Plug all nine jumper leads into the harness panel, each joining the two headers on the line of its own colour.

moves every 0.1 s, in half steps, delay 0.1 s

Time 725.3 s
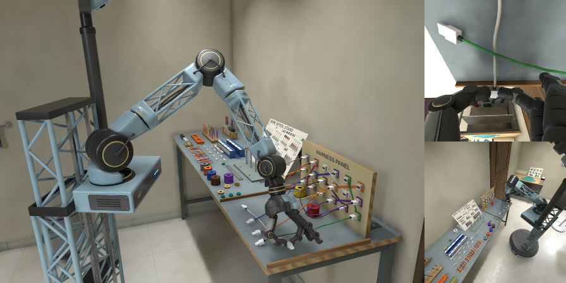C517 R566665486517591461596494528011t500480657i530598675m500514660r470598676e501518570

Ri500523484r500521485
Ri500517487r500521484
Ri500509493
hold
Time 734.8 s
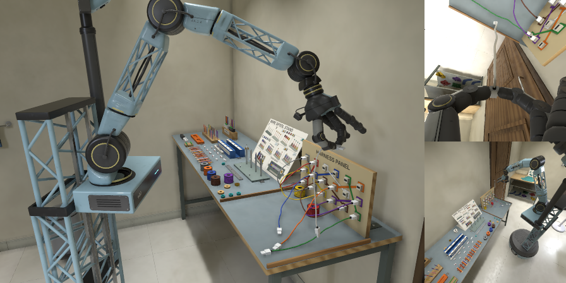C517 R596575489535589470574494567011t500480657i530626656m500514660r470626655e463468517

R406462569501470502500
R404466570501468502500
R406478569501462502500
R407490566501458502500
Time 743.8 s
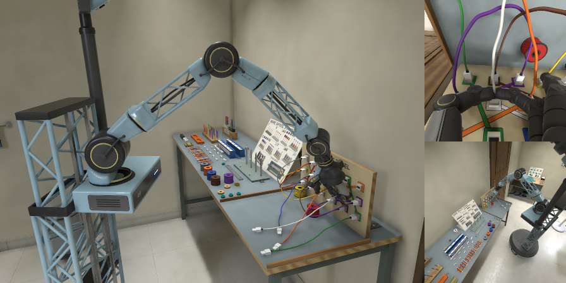C517 R626647534540590517467498594000t500487656i530602673m500509658r470607670e512509521

R497494497t500485503i500519486m500517502r500512491
R490480495t500485503i500513490m500518503r500503498
R480464497501502502500t500493501r500506494
R466450494500520500500t500498500m500502501
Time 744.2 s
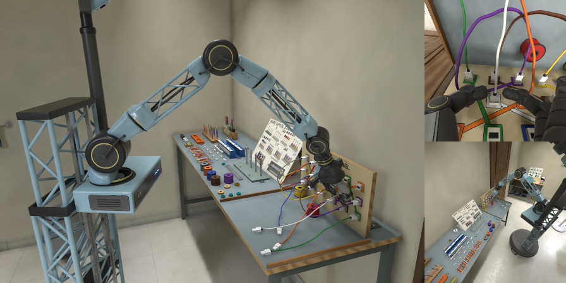C517 R624643533540590516467498594032t500472658i530625657m500527660r470619662e509505520

R452448492500538500500t500501500m500498500r500505496
R447462496501548502500r500503497
R451484495501552502500r500503497e457474586
R455498493498556501500r500505496e464486588
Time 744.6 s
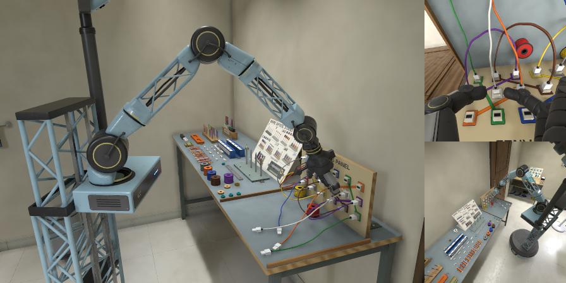C517 R615635532543590506493496600030t500472658i530625657m500526660r470620661e501497530

R456500495498556501500r500505496e466496594
R454500498498556501500e465504601
R456502497498556501500r500503497e467512600
R456500495498558501500e469516595
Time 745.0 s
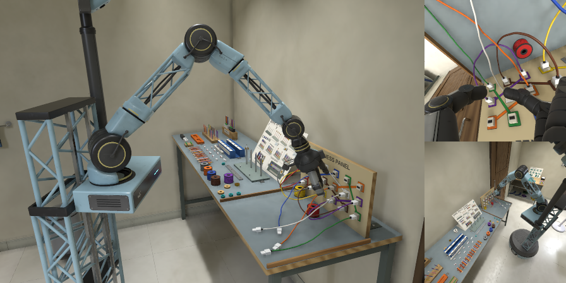C517 R605635530541590487537496593030t500473658i530625657m500525660r470623658e492496552

R454502496498558501500e470522592
R454502496498558501500r500501499e470532598
R453502494498562501500
R447500494500570500500
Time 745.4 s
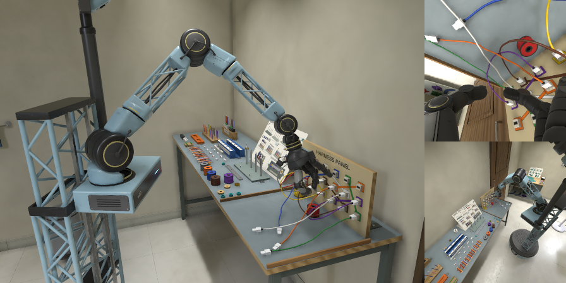C517 R596635529533591474568496573030t500473658i530625657m500525660r470624657e487499565

R440502494500578500500
R433502493498586501500
R429504492498590501500e484570585
R426504491498590501500
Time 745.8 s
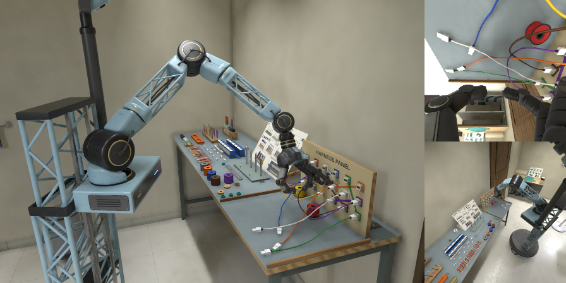C517 R581636527511591459599495515030t500473658i530625657m500525660r470624657e481512588

R424506490498592501500
R424512490498592501500
R424524490498592501500e520552520
R426542491501588502500e528554513
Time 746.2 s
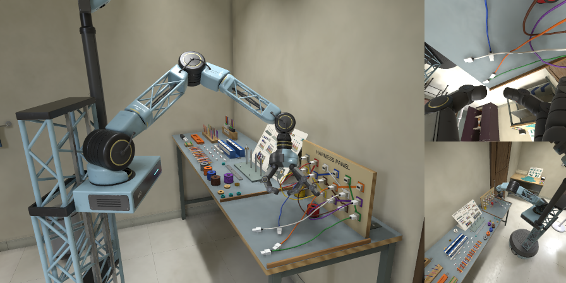C517 R564638525484591461587494451030t500473658i530625657m500525660r470625657e482522596

R428558490501586502500e536554504
R430572490501584502500e542554497
R433582491500580500500e542554493
R442584492500568500500e541548489
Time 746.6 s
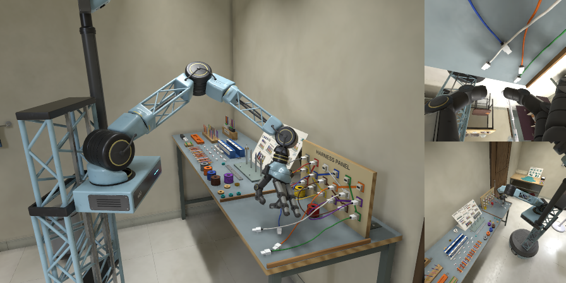C517 R551650524466591474550494414030t500473658i530625657m500525660r470625657e487531596

R452576492501556502500e538542486
R468558495500538500500e528532490
R480538497500524500500e517522494
R490518502
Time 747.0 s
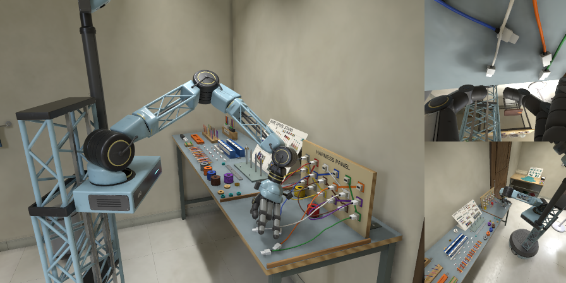C517 R542665523459590487516494402030t500473658i530625657m500525660r470625657e494540594

hold
R500500500502500499500
hold
R502500499499502498500t500502500m500498500
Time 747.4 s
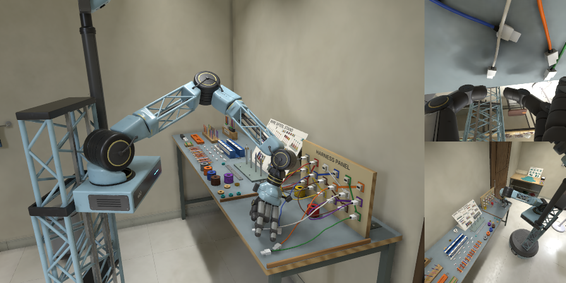C517 R541666524459591489513494401030t500473658i530625657m500525660r470625657e496541594

R508506504499508492500t500502499i500499501m500497499
R513512506499514485500t500507497i500497503m500488495r500495504
R515520507500518483500t500500499i500499500m500499500r500501500
R514526508498518484500t500505498i500498501m500492497r500497503
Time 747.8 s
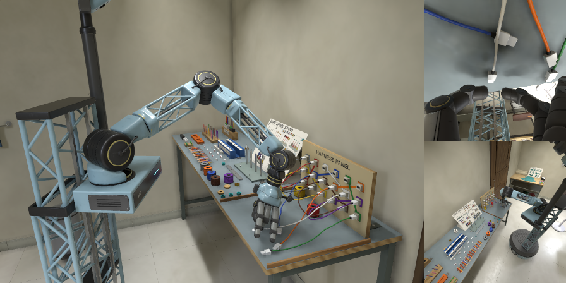C517 R544669525466594492504493400019t500476656i530623659m500518658r470622659e495540594

R507530506497514486500t500499501i500502498m500504502r500503498
R500528504499508492500m500504502e497514510
R498518505
R501508508t500499501
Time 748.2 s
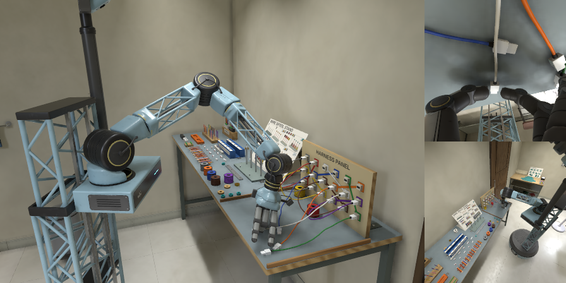C517 R544674526471595494496492400022t500476657i530625657m500522660r470624657e495543595

R500502513499500498500
R499500513
R499500513
R502500510
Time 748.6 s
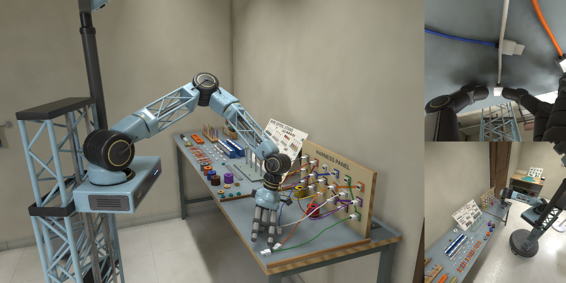C517 R545675529472596493496492400024t500475658i530625657m500523660r470624657e493543597

R501502502
R500504494
R499510492
R498518494
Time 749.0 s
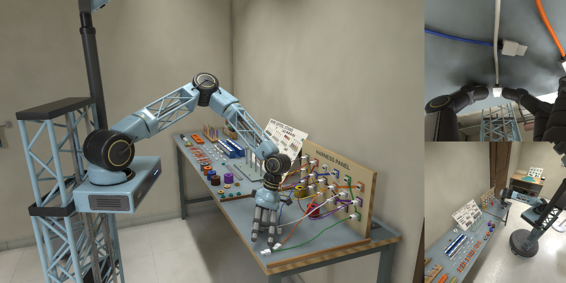C517 R545676529472596493496492400024t500475658i530625657m500523660r470624657e494543596

R499514498
hold
Rt500499502
R499508498
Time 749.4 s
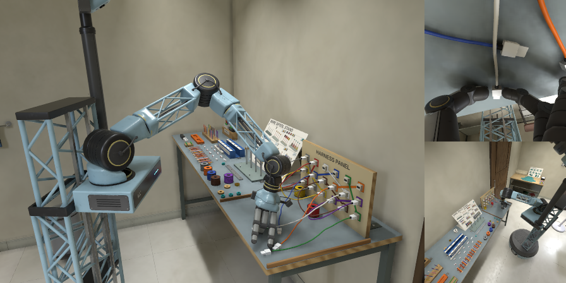C517 R545676529472596494496493400023t500476656i530625657m500523660r470624658e495543596

Rt500500502m500498500
R500510496t500503502m500495500
hold
Rt500503502m500495500
Rt500502502m500495500
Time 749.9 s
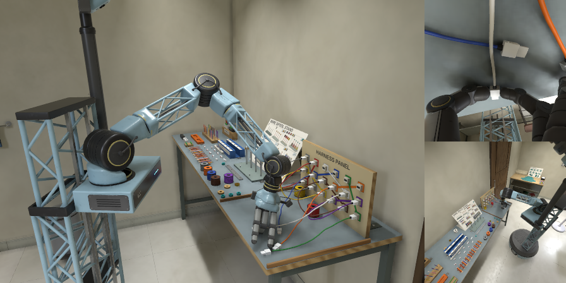C517 R545677529472596494496493400017t500478656i530625657m500519660r470624658e495543596

Rt500497502m500499500
Rt500507497i500496503m500485491r500498501
Rt500516491i500493506m500472480r500495504
Rt500523487i500493506m500465472r500492506
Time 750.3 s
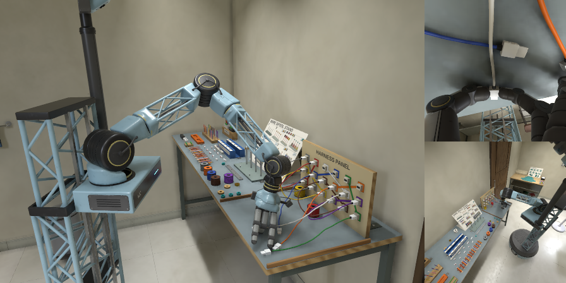C517 R545677529472596494496493400012t500479655i530621659m500514658r470619662e495543596

R500504496i500492506m500466474r500493505
R500500496t500524487i500492506m500465473r500495503
R499490498i500492506m500464473r500498501
R500476500i500492506m500464471r500501499e492490503
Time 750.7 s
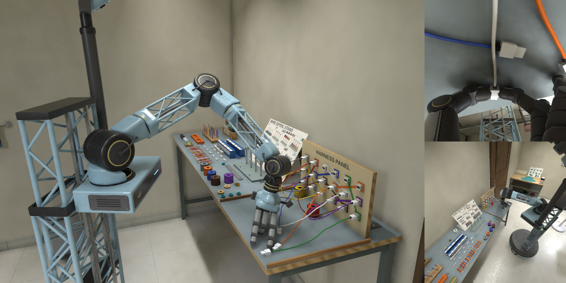C517 R545676528472596493496492400011t500481656i530615665m500515660r470605672e494543596

R500462500i500492505m500463471r500503498e490482502
R500456500t500520488i500492505m500466475r500503498e486478503
R500458500t500517490i500492505m500470479r500501500
R500468500t500514493i500492505m500474484r500499501
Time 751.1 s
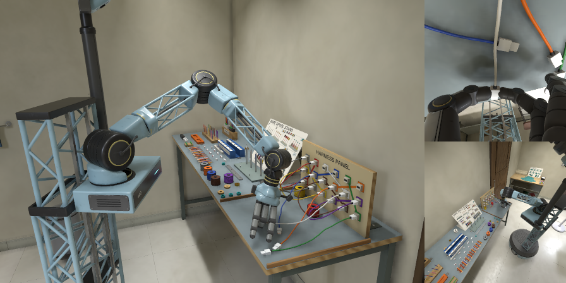C517 R545668528472596493496492400011t500481656i530605671m500515660r470604673e491538597

R499484498t500511495i500491504m500479488
Rt500509495i500492504m500481489r500501499
R500500500
Rt500510495i500496502
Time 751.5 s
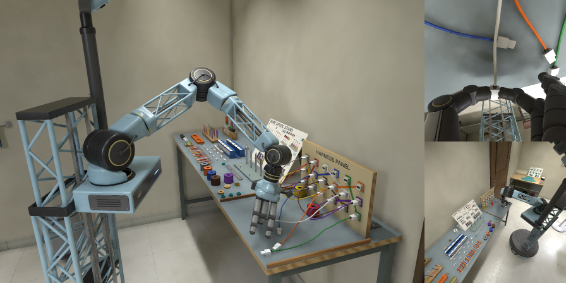C517 R545666528472596493496492400012t500480656i530596676m500515660r470603673e491537596

Ri500509495r500509494
Ri500524485r500518487
Ri500524485r500518486
Ri500521485r500514488
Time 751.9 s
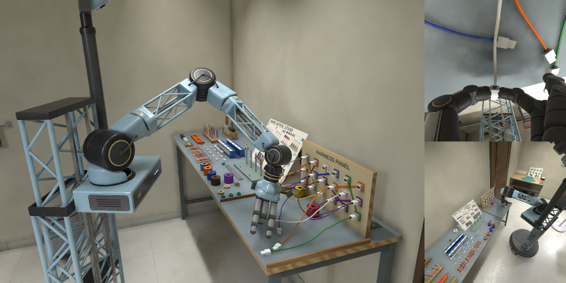C517 R545666528472596493496492400012t500480656i530610668m500515660r470616665e491537596

Ri500512490r500508493
hold
hold
hold
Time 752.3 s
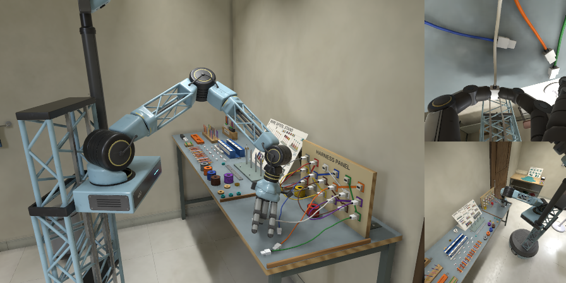C517 R545666528472596493496492400012t500480656i530625656m500515660r470627655e491537596

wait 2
R508486499501492504500
R518468502502484510500
R533446503502472516500
R542432504501460519500e507492489
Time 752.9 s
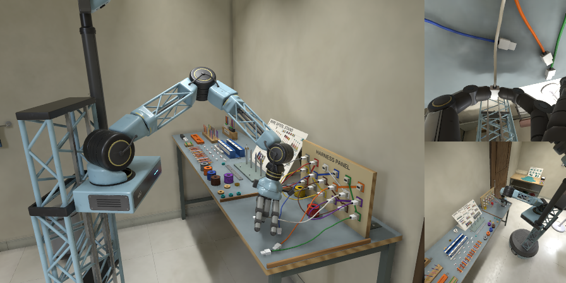C517 R546662528469595492502493400012t500480656i530626655m500515660r470627655e491536595

R548426508499444515500e495488498
R548428514498432511500e481480507
R549430518498426507500e470470511
R549434516499424503500e462462512
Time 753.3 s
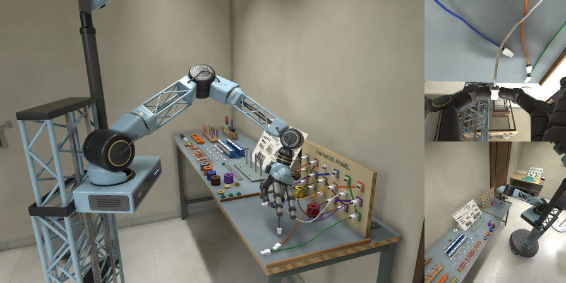C517 R557646530465591476546495412012t500480656i530626655m500515660r470627655e489531595

R546438519500422500500e455456512
R546440521500422500500e454452508
R545446524498422501500
R545454528498422501500
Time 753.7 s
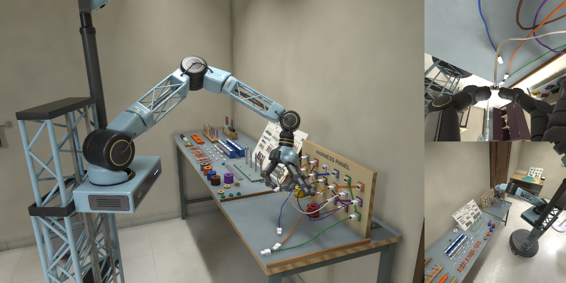C517 R568633534483591461587495451012t500480656i530626655m500515660r470627655e479521596

R544460533499420498500
R544468537501420497500e459444487
R544474539499420498500
R544480543500420500500
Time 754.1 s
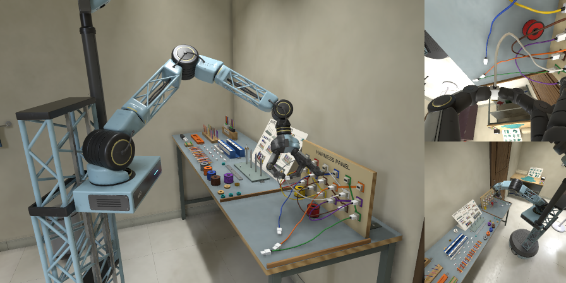C517 R578625541508591459600495507012t500480656i530626655m500515660r470627655e471509593

R542484544500420500500
R541484540502420499500
R541486540502420499500
R539488537503422501500e516442411
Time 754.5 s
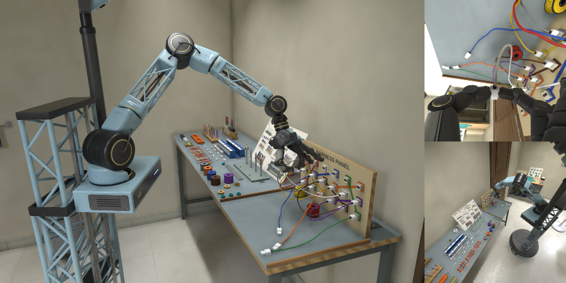C517 R586622549527591467583496556012t500480656i530626655m500515660r470627655e470499585

R532494529503430503500e525452407
R525498523506440504500e529460406
R521500518506444504500e532470409
R520500514505446507500e533482422
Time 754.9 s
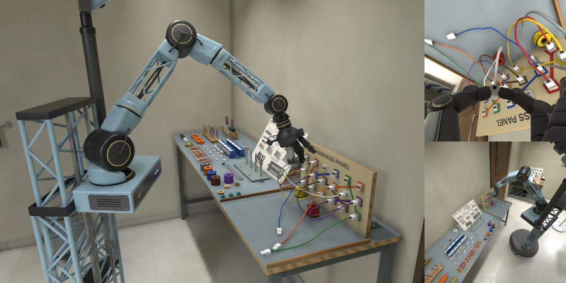C517 R594620557538592488540496592012t500480656i530626655m500515660r470627655e476488563

R519502512503448508500e537490427
R519504512503448509500e542496425
R524506512502446510500
R530510512502444510500
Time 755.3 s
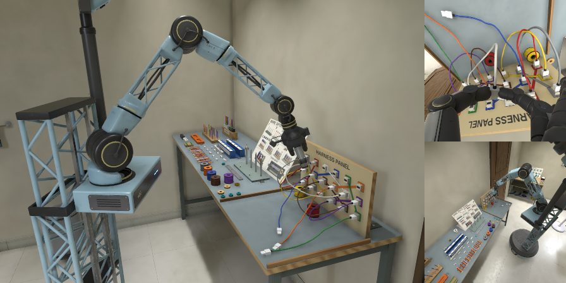C517 R598620561534594503501497600012t500480656i530626655m500515660r470627655e483487549

R539520518502448510500
R552530519501460508500
R554534520500474504500
R542528516501488502500
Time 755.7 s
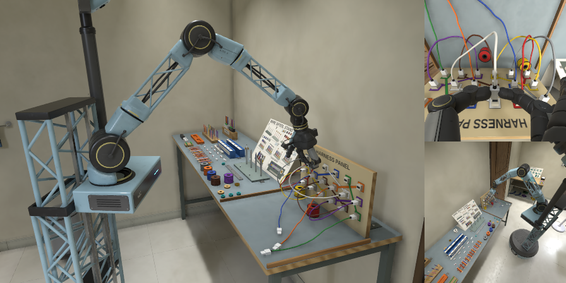C517 R607625565526596512468497595012t500480656i530626655m500515660r470627655e496496541

R526516507
R511508500
R504502500
hold
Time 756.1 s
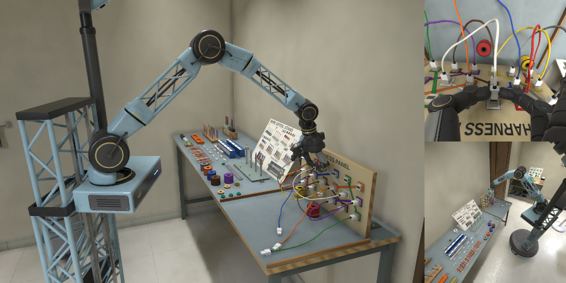C517 R613628566525596513465496594012t500480656i530626655m500515660r470627655e500499541

hold
hold
R504502500
R508504504
R510504505
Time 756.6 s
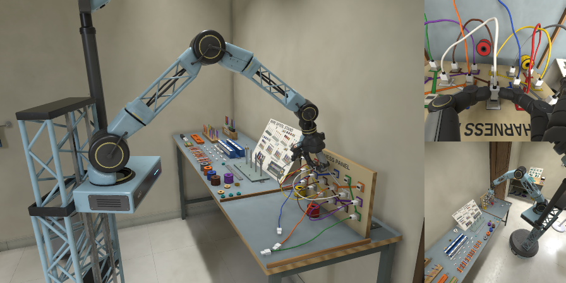C517 R613628567525596513465496594012t500480656i530626655m500515660r470627655e500500541

R510502503
R510502503
R510502503
R510502503
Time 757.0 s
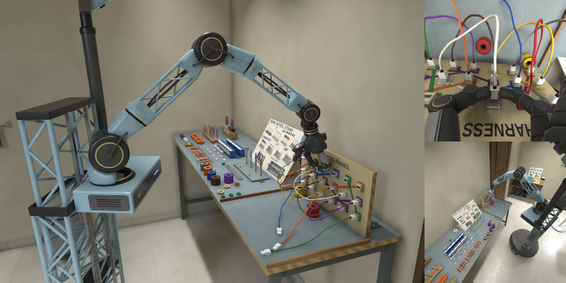C517 R615629567525596513465496594012t500480656i530626655m500515660r470627655e501501541

R509502501500498500500
R511502500500496500500
R514500503502496499500
R515500505
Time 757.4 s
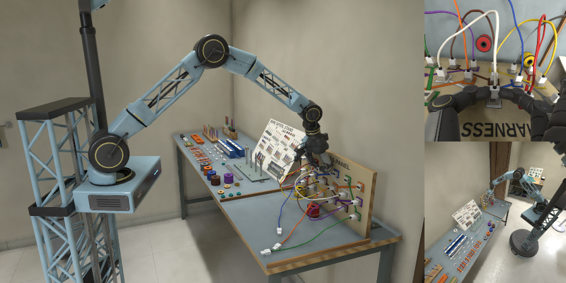C517 R617629568525596514464496593012t500480656i530626655m500515660r470627655e503503541

R517500505
hold
hold
R510500503500500500500r500501499
